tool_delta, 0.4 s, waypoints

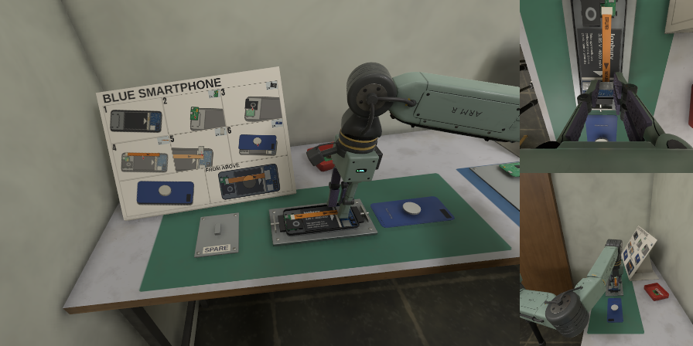R 129 407 406, -10 99 0, -6 0 100, 24. Camera 443, -6 60 80, 99 11 0

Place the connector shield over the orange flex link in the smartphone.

R499500502500500500497
